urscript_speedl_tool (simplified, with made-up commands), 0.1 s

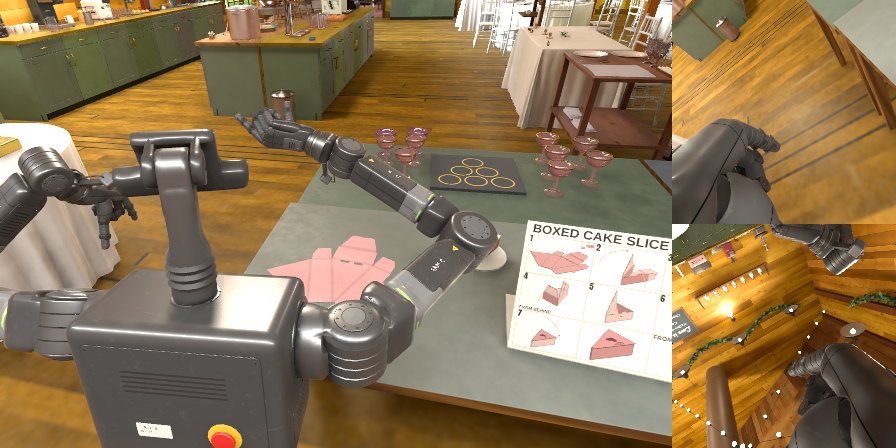R -173 282 917, -46 -49 74, -86 6 -50, 72, tips 15 -12 123, 15 106 124, 6 43 74, -10 40 66, -21 39 60. L -511 501 781, 0 100 0, -12 0 -99, 72, tips 15 12 123, 16 -105 124, 6 -43 75, -10 -40 66, -22 -39 60. Base. Camera 1508, -2 54 84, 100 3 0

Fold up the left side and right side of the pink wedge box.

right: speedl(in_tool([0.234, -0.386, 0.061, 1.44, 1.54, 1.82]), a=5)
right: rq_move(64)
right: set_thumb([0.000, 0.000, 0.000])
right: set_index([0.000, 0.000, 0.000])
right: set_middle([0.000, 0.000, 0.000])
right: set_ring([0.000, 0.000, 0.000])
right: set_little([0.000, 0.000, 0.000])
left: speedl(in_tool([0.000, 0.000, 0.000, 0.00, 0.00, 0.00]), a=5)
left: rq_move(65)
left: set_thumb([0.000, 0.000, 0.000])
left: set_index([0.000, 0.000, 0.000])
left: set_middle([0.000, 0.000, 0.000])
left: set_ring([0.000, 0.000, 0.000])
left: set_little([0.000, 0.000, 0.000])
set_base([0.000, 0.000, 0.00])
